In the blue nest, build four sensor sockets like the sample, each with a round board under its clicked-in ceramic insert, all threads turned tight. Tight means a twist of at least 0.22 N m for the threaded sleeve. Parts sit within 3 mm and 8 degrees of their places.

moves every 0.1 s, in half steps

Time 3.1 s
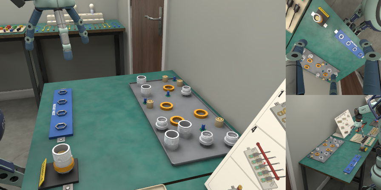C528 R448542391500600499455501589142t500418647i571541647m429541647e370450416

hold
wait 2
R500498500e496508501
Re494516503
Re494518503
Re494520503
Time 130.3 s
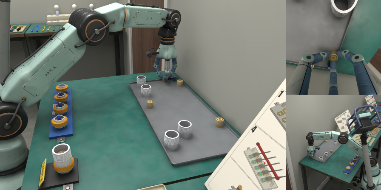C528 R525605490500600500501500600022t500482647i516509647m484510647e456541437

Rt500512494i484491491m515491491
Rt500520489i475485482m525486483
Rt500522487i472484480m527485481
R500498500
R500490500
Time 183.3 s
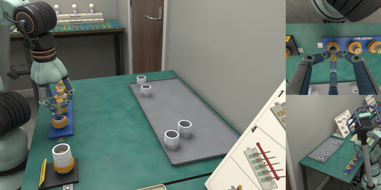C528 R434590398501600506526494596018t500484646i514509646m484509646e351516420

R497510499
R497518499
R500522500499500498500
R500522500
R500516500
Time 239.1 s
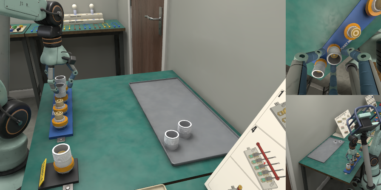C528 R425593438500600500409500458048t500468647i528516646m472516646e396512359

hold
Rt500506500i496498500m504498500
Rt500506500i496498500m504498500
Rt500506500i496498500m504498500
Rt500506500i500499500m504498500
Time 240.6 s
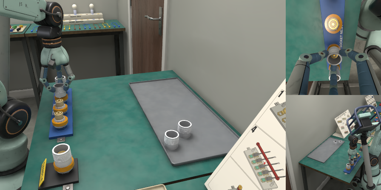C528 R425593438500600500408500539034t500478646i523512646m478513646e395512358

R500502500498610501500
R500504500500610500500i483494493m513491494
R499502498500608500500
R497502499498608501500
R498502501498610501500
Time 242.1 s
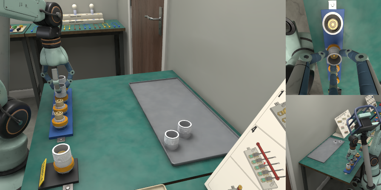C528 R424593438500600500592500462033t500478646i523513646m478513646e396512358

R501502502498608501500
R501502502498610501500
R501502502499612498500
R502502499499602498500
R502502499500586500500
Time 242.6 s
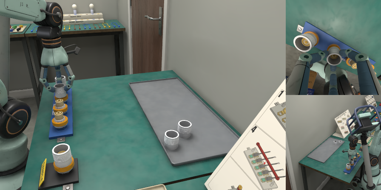C528 R424594438500600500519500402033t500478646i523513646m478513646e397512359

R500502500500558500500
R500502500500526500500
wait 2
Rt500508497i488495496m511494496
R500500500t500503499i496498499m504498499
R500500500500496500500t500499500i501501500m499500500
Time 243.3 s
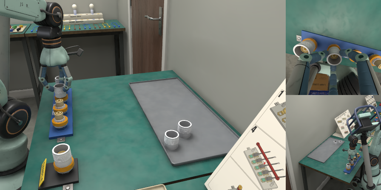C528 R424593438500600500500500400034t500477646i523513646m477513646e396512359

R500500500500488500500t500497500i503502500m497501500
R500500500500462500500t500495500i504502500m496502500
R500500500500432500500t500491500i506503500m495504500
R500500500500410500500t500493500i502501500m496503500
R499500498500398500500t500496500m499501500
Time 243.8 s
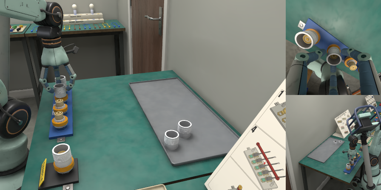C528 R424593438500600500546500411049t500468646i528516646m472516646e397512359

R497500499502394499500
R497500499503390501500
R499498498500392500500
R502498499500392500500
R501500497500390500500
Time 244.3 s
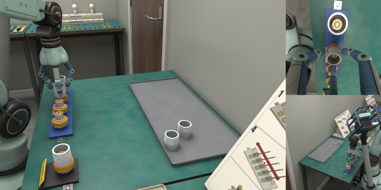C528 R424593438500600500600500493048t500468646i528516646m472516646e396512358

R499500498500390500500
R500500500500392500500
R502500499501392502500
R502500499501392502500
R502500499500392500500
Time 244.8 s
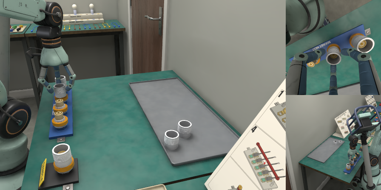C528 R424593438500600500557500582048t500468646i528516646m472516646e396512358

R502500499502390499500
R502500499502390499500
R500500500500392500500
R501500502500392500500
R503500501500392500500
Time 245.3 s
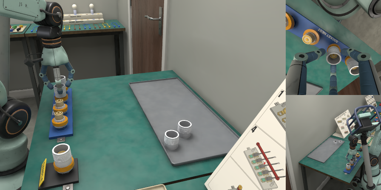C528 R424593438500600500457500590048t500468646i528516646m472516646e395512358

R503500501500392500500
R501500502502392499500
R501500502502390499500
R500500500500390500500
R501500502500394500500
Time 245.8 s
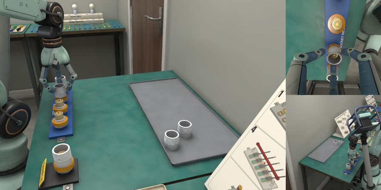C528 R425593438500600500400500509048t500468646i528516646m472516646e396512359

R501500502500408500500
R498500501500426500500
R498500501502460499500
R500500500502488499500
R500500500500498500500
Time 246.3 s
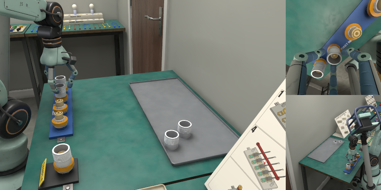C528 R424593438500600500410500456048t500468646i528516646m472516646e396512359

R500500500
Rt500505500i497498500m503498500
hold
Ri497498500m503498500
Rt500505500i497498500m503498500
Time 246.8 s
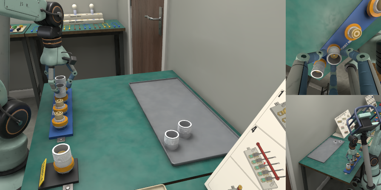C528 R424593438500600500410500456042t500472646i525514646m474515646e396512359

Ri497498500m503498500
Rt500505500i496498500m503498500
Rt500501500i500501500m500501500
Rt500504498i494497498m505497498
Rt500508496i489493495m511494495
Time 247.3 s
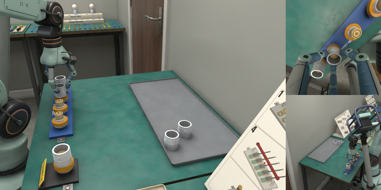C528 R424593438500600500410500456037t500476647i524514646m476514646e396512359

Rt500511495i485490493m515491493
R500500500500504500500
R500500500500530500500i485492493m514492494
R502500499500560500500
R501502497500586500500i485493494
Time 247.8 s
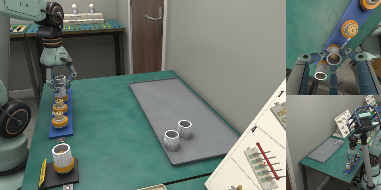C528 R425593438500600500403500478034t500477646i523512646m478513645e396512359

R499502498500602500500
R499502498498608501500
R500502500498610501500
R500502500500610500500
R499502498500608500500
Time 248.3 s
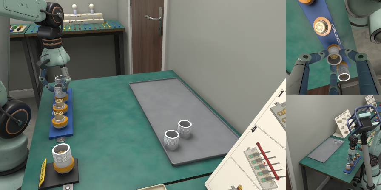C528 R425594438500600500429500570034t500477646i523512646m478513645e395512358

R497502499498610501500
R498502501498610501500
R498502501500612500500
R498502501500610500500i484494494m512492495
R498502501500608500500
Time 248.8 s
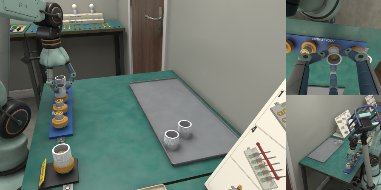C528 R424594438500600500525500597034t500477646i523512646m478513645e395512358

R498502501500610500500
R498502501498610501500
R498502501498610501500
R501502502500610500500
R501502502500610500500
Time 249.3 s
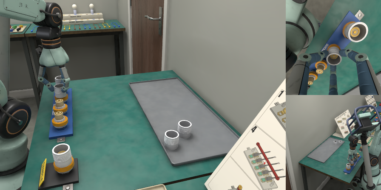C528 R424594438500600500596500527034t500477646i522513646m478512646e396512358

R501502502500612500500
R501502502500610500500
R501502502500610500500
R501502502498610501500
R501502502498610501500
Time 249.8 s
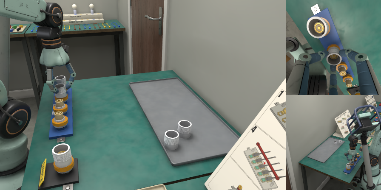C528 R424594438500600500571500430034t500477646i522513646m478512646e396512359

R501502502499606498500
R500502500499594498500
R500502500500574500500
R500502500500544500500
hold
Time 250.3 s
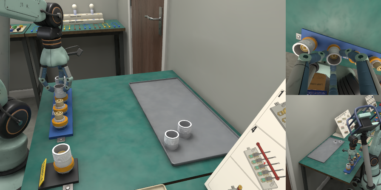C528 R424594438500600500504500400034t500477646i522513646m477513646e396512359

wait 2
Rt500505498i492497497m507496497
R500500500t500499500i499500500m501500500
R500500500500496500500t500498500i502501500m498501500
R500500500500488500500t500496500i503502500m497502500
R500500500500462500500t500496500i504502500m496502500
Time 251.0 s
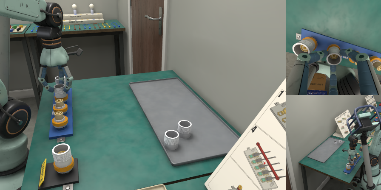C528 R424594438500600500507500400038t500475646i524514646m475514646e397512359

R500500500500432500500
R500500500500410500500t500496500m499501500
R499500498501398502500i501501500m499501500
R497500499501394502500t500497500
R497500499502392499500t500498501m499501501
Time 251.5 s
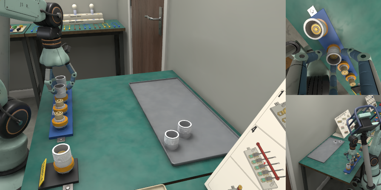C528 R424594438500600500579500439047t500469646i527516646m473516646e396512358

R499500498502392499500
R501500497500392500500
R502498499500392500500
R502498499500390500500
R499500498501392502500
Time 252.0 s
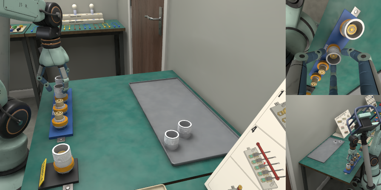C528 R424594438501600500593500536048t500468647i527516646m472516647e396512358

R500500500501392502500
R502500499500392500500
R502500499500390500500
R502500499500392500500
R502500499502392499500
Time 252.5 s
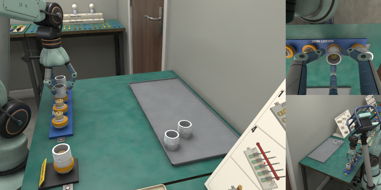C528 R424594438500600500517500598048t500468647i527516646m472516647e396512358

R503500501502390499500
R501500502500390500500
R501500502500392500500
R500500500500392500500
R500500500500392500500
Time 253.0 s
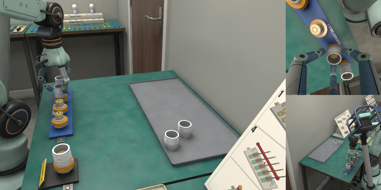C528 R424594438500600500424500565048t500468647i527516646m472516647e395512358

R501500502500390500500
R501500502502392499500
R501500502502394499500
R501500502500408500500
R501500502500426500500
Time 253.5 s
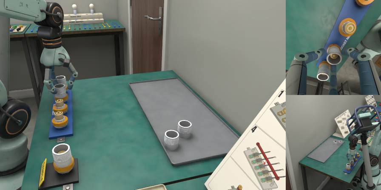C528 R425594438500600500404500473048t500468647i527516646m472516647e396512359

R500500500500456500500
hold
hold
hold
Rt500505500i496498501m505497500
hold
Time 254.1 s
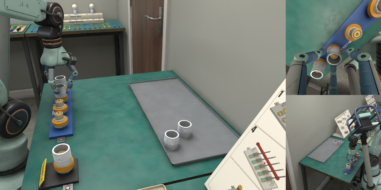C528 R425594438500600500411500455047t500469647i527516646m473516647e396512359

Rt500505500i496498500m505497500
Rt500505500i495497500m505497500
Rt500505500i495497500m505497500
Rt500505500i499499500m501500500
Rt500502499i496498498m505498498
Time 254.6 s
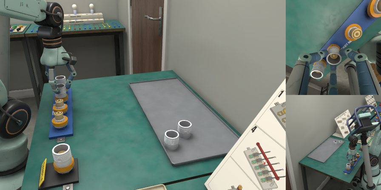C528 R425594438500600500411500455036t500476647i523514648m477513648e396512359

Rt500506497i490494495m511494495
Rt500510495i484491492m516490492
Rt500512495i483491492m517490492
R500500500500514500500
R500500500500542500500
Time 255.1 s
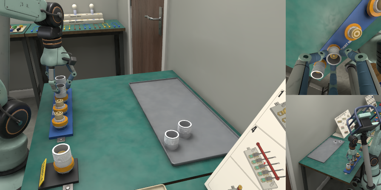C528 R425594438500600500409500459034t500476646i523512646m478512646e396512359

R500502500500568500500
R501502497500588500500m516491493
R501502497500600500500
R499504498500604500500
R499504498498604501500
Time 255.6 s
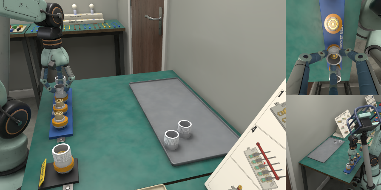C528 R425594438500600500408500539033t500477646i523512646m479512646e395512358

R499502498498604501500
R499502498498604501500i482493493
R497504499500606500500
R498502501500604500500
R498502501500604500500
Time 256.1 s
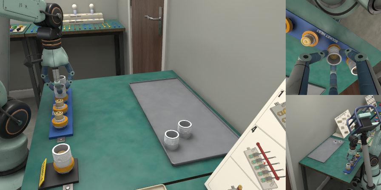C528 R424594438500600500482500598033t500477646i523512646m478512646e395512358

R498504501498604501500
R498502501498604501500
R498502501500602500500
R498504501500604500500
R498502501500606500500
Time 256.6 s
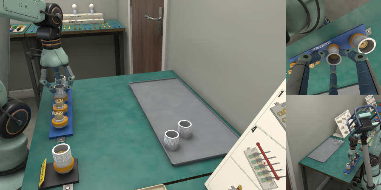C528 R424594438500600500572500569033t500477646i523512646m478512646e396512358

R499502503500604500500
R499504503500602500500
R499502503500604500500
R501502502500602500500i482494493
R501504502500600500500
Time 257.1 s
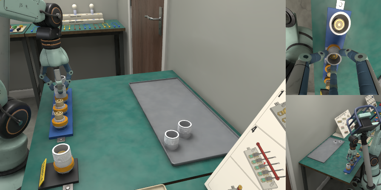C528 R424594438500600500598500479033t500477646i523511646m479513646e396512358

R501502502500592500500
R501502502500580500500i480498493m513486493
R501502502500564500500i478501493m511483493
R500502500500554500500i478505494m509480493
R500502500500536500500i479507494m508477493
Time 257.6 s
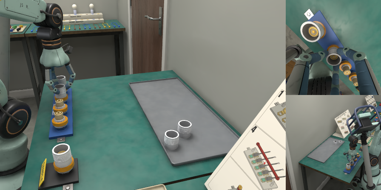C528 R424594438500600500562500421033t500477646i524505646m483520646e396512358

R500502500500518500500m507475493
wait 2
Rt500509496i487500495m508483494
R497500499t500503499i495501499m503495499
R497498499t500499500i501500500m499500500
R498496501t500497500i502502500m497501500
